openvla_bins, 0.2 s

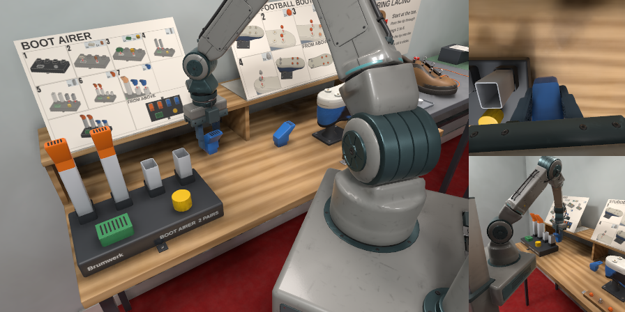R -72 -43 888, 5 83 56, 82 -36 45, 38. Base. Camera 603, -5 -83 -56

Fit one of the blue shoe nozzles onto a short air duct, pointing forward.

108 113 104 128 130 130 65 128 128 128
